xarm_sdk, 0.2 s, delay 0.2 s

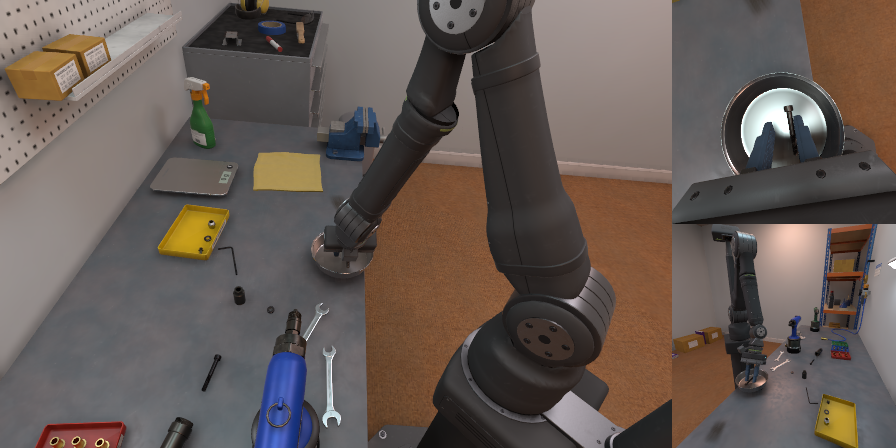R 446 -19 33, 36 -30 -88, -64 -77 0, 28. Camera 17 471 697, 52 -54 -66, -68 -73 7
arm.set_servo_cartesian([445.6, -18.8, 32.6, -179.7, -28.1, -40.2])
arm.set_gripper_position(220)

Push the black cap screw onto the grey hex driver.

arm.set_servo_cartesian([444.7, -0.1, 73.4, -179.4, -27.8, -41.4])
